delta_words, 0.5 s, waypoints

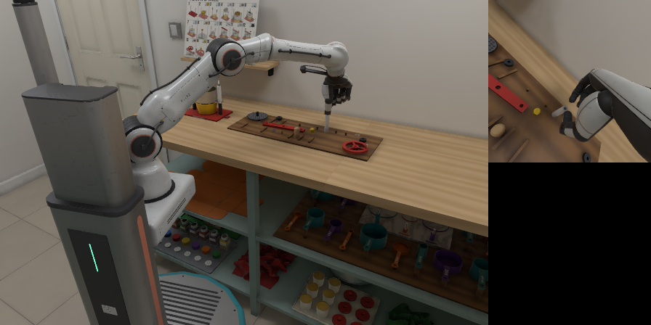R 335 541 1413, 1 100 0, 34 0 94, 13, tips 24 42 155, 25 91 157, 9 61 105, -14 57 94, -30 55 85. Base. Camera 1495, -1 48 88, 100 3 0

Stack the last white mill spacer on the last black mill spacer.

R left 2 down 38 away 1 cw 1 tipleft 1 close 1t500500500i500500499m500500500r500500500l500500500 B500500500
